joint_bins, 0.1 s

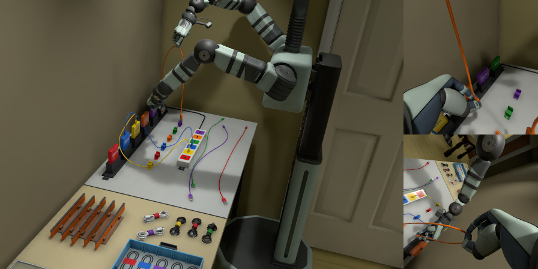R joints 131 17 76 81 47 -33 -99, 528 35 441, 34 0 -94, 1 100 0, 0, tips 14 33 91, 16 44 92, 5 38 53, -8 36 47. L joints 112 5 2 79 -38 -8 -1, 579 53 151, -26 -51 -82, -92 39 4, 0, tips 12 -30 104, 14 -44 106, 6 -37 55, -8 -34 50. Torso joints 769. Base. Camera 52 1710 945, 17 -87 -46, -97 -24 10

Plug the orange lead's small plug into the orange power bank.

124 130 128 127 129 130 123 0 128 128 128 128 128 128 128 128 128 128 128 128 130 126 129 129 138 135 136 0 128 128 128 128 128 128 128 127 127 128 128 128 129 128 128 128
